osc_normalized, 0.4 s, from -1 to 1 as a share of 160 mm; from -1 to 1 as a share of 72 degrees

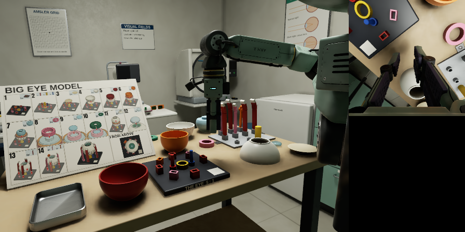R 549 129 112, 1 1 -100, 89 -45 0, 26. Base. Camera -59 412 282, 95 -25 -20, -26 -96 -4

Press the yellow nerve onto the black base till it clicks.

[0.297, -0.629, -0.014, -0.002, 0.005, -0.306, 0.37, 0.000, 0.000, 0.000]
